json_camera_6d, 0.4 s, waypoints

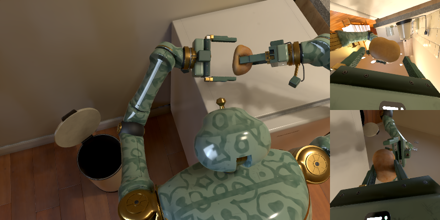R 248 -151 845, -91 8 40, -40 4 -92, 46. L 206 -156 842, 100 2 8, 2 -100 0, 108. Camera 1707, -1 -45 -89
{"right": {"position": [0.248, -0.151, 0.845], "rotation": [0.086, 0.996, 0.002, -0.399, 0.036, -0.916], "gripper": 0.046}, "left": {"position": [0.206, -0.156, 0.842], "rotation": [-0.084, 0.002, 0.996, 0.015, -1.000, 0.003], "gripper": 0.108}}

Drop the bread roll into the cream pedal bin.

{"right": {"position": [0.248, -0.151, 0.845], "rotation": [0.085, 0.996, 0.003, -0.398, 0.037, -0.916], "gripper": 0.045}, "left": {"position": [0.248, -0.155, 0.847], "rotation": [-0.084, 0.002, 0.996, 0.012, -1.000, 0.003], "gripper": 0.108}}
